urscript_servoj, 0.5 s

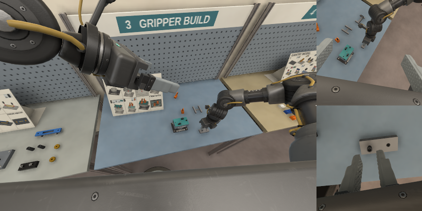R joints 82 46 -125 108 -52 -16 -46, 416 -345 927, 0 0 -100, 24 -97 0, 24. L joints 138 29 -87 144 -42 -5 -13, 335 -17 1449, 32 -74 -59, -88 -47 12, 110. Torso joints 925. Base. Camera 124 -5 1612, 59 -4 -80, -6 -100 0
servoj([1.4394, 0.8079, -2.1863, 1.8789, -0.9089, -0.2865, -0.8099]) # right
rq_move(200) # right
servoj([2.4049, 0.5051, -1.5146, 2.5119, -0.7244, -0.0847, -0.2287]) # left
rq_move(0) # left
set_torso([0.925])
set_base([0.000, 0.000, 0.0000])

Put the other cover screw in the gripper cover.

servoj([1.3766, 0.7855, -2.1866, 1.8115, -0.8594, -0.2982, -0.8498]) # right
